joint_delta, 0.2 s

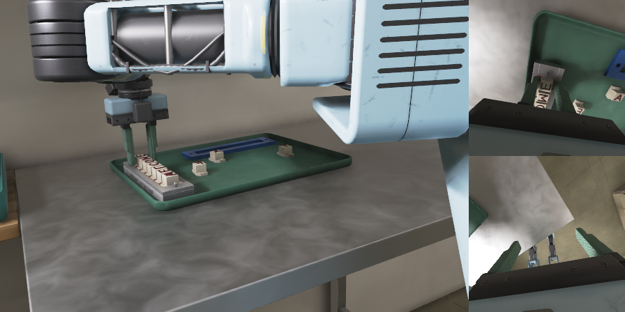R joints 153 38 -93 110 -58 98 -106, 406 -148 268, 0 0 -100, 0 -100 0, 110. L joints 125 75 -100 84 92 -86 -146, 488 553 43, 0 1 -100, 43 -90 0, 33. Torso joints 389. Base. Camera -366 417 263, 96 -5 -26, -7 -100 -5

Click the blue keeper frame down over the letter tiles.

L505500504501500491500500 B500500500
